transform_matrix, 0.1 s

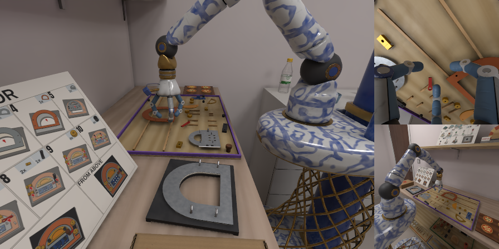R 560 -13 57, 0 4 -100, 30 -95 -4, 58, tips 0 -37 138, 32 18 138, -32 18 138. Base. Camera 451 669 348, 5 -90 -42, -100 -6 1
matrix: 0.955 0.296 -0.004 0.560 0.296 -0.954 0.044 -0.013 0.009 -0.044 -0.999 0.057; gripper: 0.058; thumb: 0.000 -0.037 0.138; index: 0.032 0.018 0.138; middle: -0.032 0.018 0.138
base: 0.000 0.000 0.000

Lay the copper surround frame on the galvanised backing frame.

matrix: 0.994 0.108 -0.003 0.588 0.108 -0.993 0.054 -0.067 0.003 -0.054 -0.999 0.053; index: 0.032 0.018 0.139
